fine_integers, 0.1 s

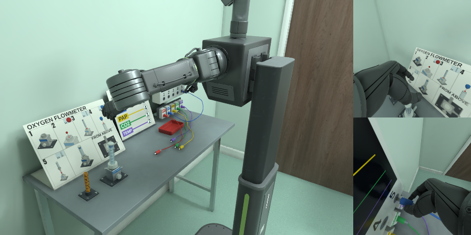R 625 -488 166, 52 38 -77, 4 -91 -42, 5, tips 14 27 105, 14 51 105, 5 38 53, -9 36 47, -18 35 43. L 435 329 311, 58 -27 -77, -42 -91 0, 21, tips 13 -16 104, 13 -63 106, 5 -36 62, -8 -34 55, -18 -33 50. Base. Camera -386 964 736, 55 -73 -40, -80 -61 1
62477,-48804,16640,-26097,1092,-7447,479,1384,2705,10459,1445,5093,10535,539,3796,5300,-889,3591,4701,-1829,3464,4323,43519,32936,31120,27560,-6032,9958,2116,1273,-1570,10424,1288,-6276,10559,480,-3616,6218,-807,-3386,5549,-1800,-3272,4993,0,0,0

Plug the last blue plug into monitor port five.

61815,-48874,16631,-26100,1082,-7444,0,1575,4275,9957,1603,3602,9953,538,3798,5292,-909,3619,4688,-1769,3385,4385,43514,32950,31116,27559,-6030,9960,2107,1277,-1588,10424,1273,-6286,10483,479,-3670,6179,-813,-3420,5536,-1782,-3265,4960,9,-16,-3
